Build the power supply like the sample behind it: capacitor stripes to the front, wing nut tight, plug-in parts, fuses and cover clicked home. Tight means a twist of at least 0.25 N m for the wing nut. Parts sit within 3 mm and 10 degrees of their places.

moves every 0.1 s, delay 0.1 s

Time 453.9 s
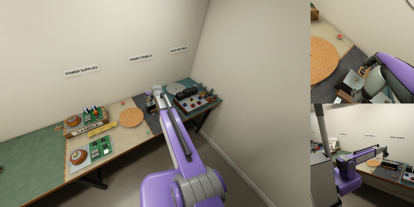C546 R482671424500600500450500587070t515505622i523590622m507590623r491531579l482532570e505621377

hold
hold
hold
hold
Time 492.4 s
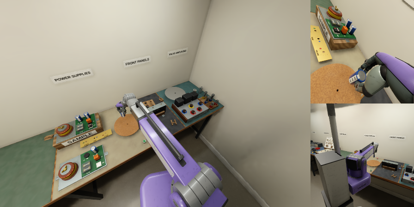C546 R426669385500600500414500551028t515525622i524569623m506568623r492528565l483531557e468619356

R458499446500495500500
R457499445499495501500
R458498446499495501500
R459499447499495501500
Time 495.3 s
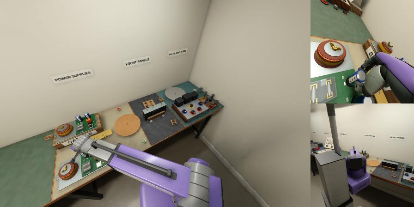C546 R370691316500600500405500532028t516525622i524569623m506567623r492529565l483531556e422637302

hold
hold
hold
R501501500t502524492i498486497m499489496l500500502
R501504500t504535485i497480495m499483493
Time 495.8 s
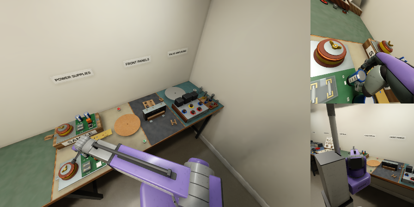C546 R370692316500600500406500533028t516525622i524569623m506567623r492529565l483531556e422638302

R501506500t504536484i497479494l500500501
R501507500t505536484i497479494m499482493
R501509500l501500500
R501511500500500499500m500482492
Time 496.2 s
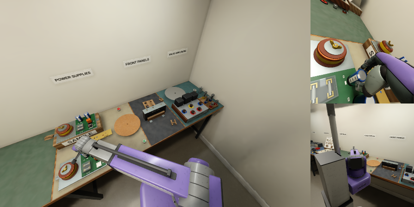C546 R370693316499600500406499533026t514526622i524568623m505567622r492529564l483531557e422639302

R501512501
R501513501
R501512501t505536483m499483493
R501515500
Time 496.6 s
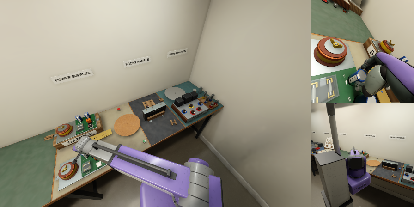C546 R370694316499600500406499533026t515526622i524568623m506566622r492529564l483531557e421641302

R501515500
hold
hold
R501507501
R501503501
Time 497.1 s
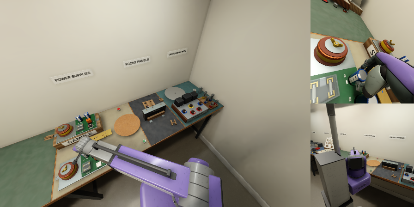C546 R370695316499600500406499533026t514527621i524568623m505566622r492529564l483531557e421641302

R501503501
R501503500
hold
hold
R501499501
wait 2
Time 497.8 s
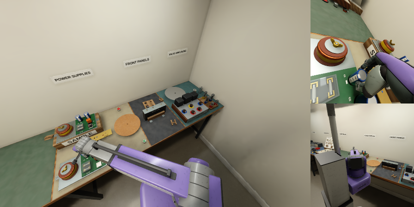C546 R370694316500600500405500533026t514526621i524568623m505566622r492529564l483531557e422640302

hold
R501499500
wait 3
R501501500t503527490i498486496m500488495
R501503500t501508498i499496499m500497499r500500499
R501504500t500499500i500501500m500501500r500500499
Rr499500500
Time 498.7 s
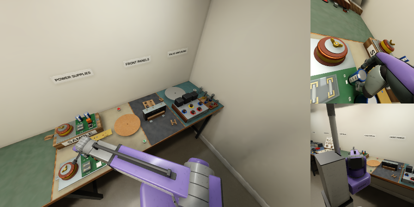C546 R370695316500600500406500533027t514526621i524569623m505567622r492529564l483531557e422641302

Rt500499500m500501500r499500500
Ri500501500r499500500
R501499500t500497500i500503500m500503500r500500499
R501497500t501493500i500507500m500508500r500500503l500500502
R501487501t501492500i499507500m501510500l500500508
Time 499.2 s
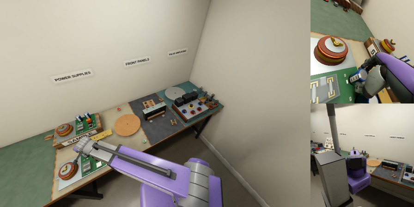C546 R371696316500600500406500533032t514523621i524571623m505569622r492529565l483531557e422641302

R503476503t501495501m501507501r499502509l500500506
R513469514500503500500t501499501l500501509
R524468528500506500500r500501505
R535477541500513500500t500501500r500501504l500501505
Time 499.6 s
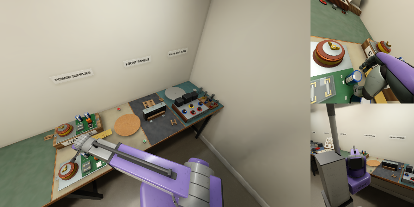C546 R372688318500600500406500534047t515516622i523578623m506578623r491530573l483531564e424635303

R541487548500521500500r500501503l500501504
R544494551500527500500
R545497552501531500500
R545499553501534500500l500501502
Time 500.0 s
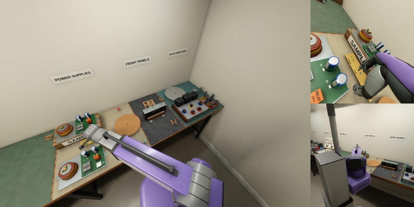C546 R387681336500600499418500557046t515517622i523578623m506578623r491531578l482532569e435629312

R544500552501534499500
R544500553500534499500
R545500553501535499500
R545500553501535499500
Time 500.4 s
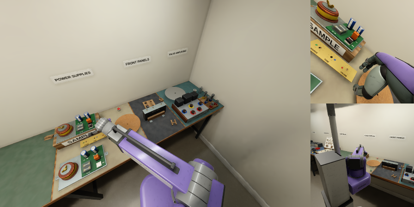C546 R405681357500600499452501588046t515517622i523578623m506578623r491532578l482532570e443629321

R545500553501534499500
R545500553501534500500
R545500553501534499500
R545500553501535499500
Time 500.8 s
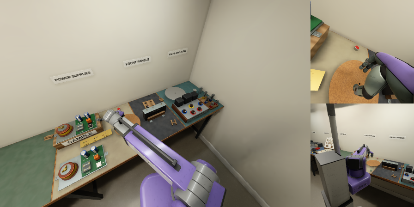C546 R423681378499600499497501600046t515517622i523578623m506578623r491532578l482532570e447629335

R545500553501535499500
R545500553501534499500
R545500553500534499500
R544500553500534499500
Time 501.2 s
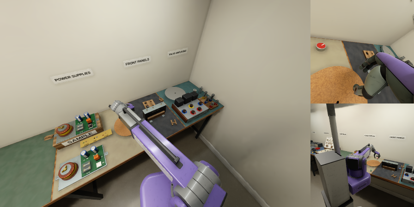C546 R441681400499600500544501590046t515517622i523578623m506578623r491532578l482532570e450629355

R544500552500533499500
R544502553501532499500
R544506552501529499500
R538515545501521499500
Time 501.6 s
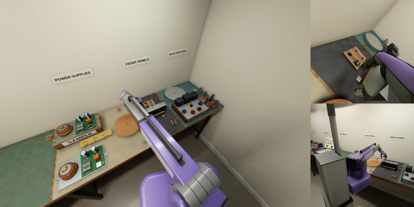C546 R458682421499600500579501561046t515517622i523578623m506578623r491532578l482532570e453630380

R532523537500514500500
R520525522500507500500
R509522510
R503513501
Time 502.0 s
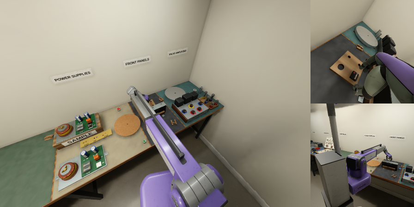C546 R471690436499600499591501542046t515517622i523578623m506578623r491532578l482532570e459637399

hold
R501499499
hold
hold
hold
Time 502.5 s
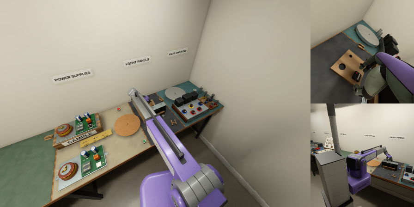C546 R471694437500600500591500542046t515517622i523578623m506578623r491532578l482532570e460640400

hold
R501498498
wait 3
R506504500t500503500i500497500m500497500
R511510501t501509499i500495500m500494499r500499499l501500500
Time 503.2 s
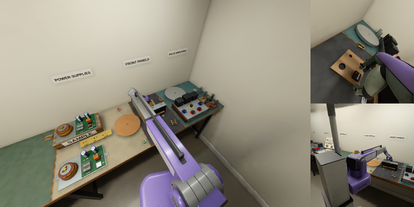C546 R471693436500600500591500542046t515517622i523578623m506578623r491532578l482532570e460640399

R514517501t500501500i500499500m500498500r500499500l500500501
R513519500t499500500i500499500
R508517500t499497500l500500501
R504513500t500499500r500500499
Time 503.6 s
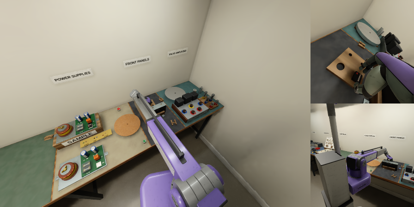C546 R475700437500600500591500542039t515521622i523575623m506575623r491531579l482532570e463645400

R502507499
hold
hold
hold
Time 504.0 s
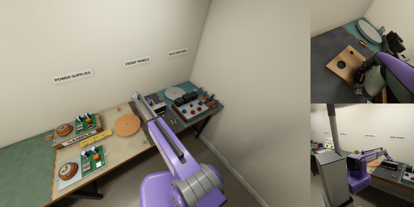C546 R476703437500600500591500542040t515520622i523575623m506575623r491531578l482532571e464649400

R501499500t500503500i500495500m500496500
Rt500505500i500494500m500494500
Ri500494500
Rt500504500i500493500m500494500
Rt500504500i500494500m500494500
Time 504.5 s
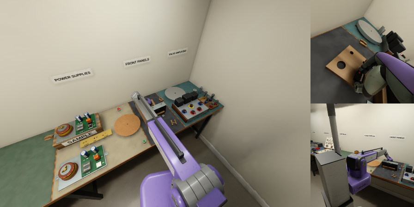C546 R476703437500600500591500542031t515524622i523569623m506570623r491531578l482532571e464649400

Rt500504500i500493499m500494499
R501499499t500501499i500497499m500498499
Rt501507498i500495499m500497498r500500498l501500499
Rt501514496i499493499m500495498r500499496l501499496
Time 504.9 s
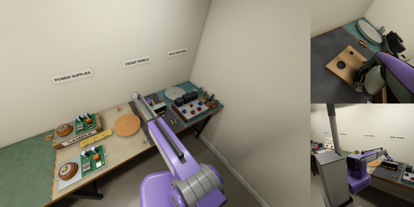C546 R476703437500600500591500542026t515524622i524565623m506566623r491531578l482532571e464649400

Rt502517495i499492498m500493497l502499496
Ri499491498r500499496l502499496
Rm500492498r500499496l502500496
Rr500499496l501499496
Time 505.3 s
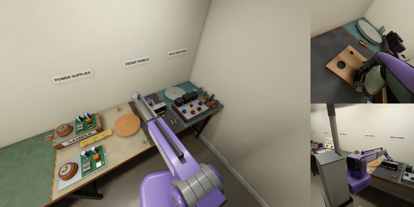C546 R476704437500600500591500542024t515526622i524565623m506566622r492530575l483531566e464649400

Rr500499496l501499496
Ri498490498r500499496l501499496
R501492499
R501481499r500499496
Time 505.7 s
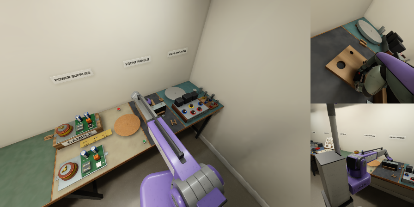C546 R476704437500600500591500542024t515526622i524565623m507566623r492529571l484530561e464649400

R501465499500499500500
R501450499500496500500i499491498r500499496l500501499
R499440495501490500500
R495437487500483500500
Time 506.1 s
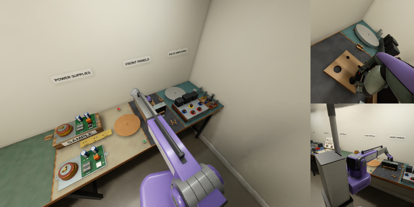C546 R476691437500600500590500544024t515526622i524565623m507565623r492528568l484530559e464638399

R487445474500476500500r500500497l500501499
R478461459500470500500
R471478447500466500500
R468490441500464500500
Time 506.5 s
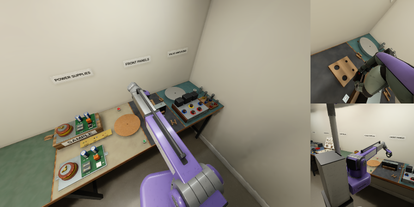C546 R471670428500600500572500569024t515526622i524565623m507565623r492528565l483531557e466620384

R467497439500463501500
R467500440500464501500
R466500441500464501500
R465500443500464501500
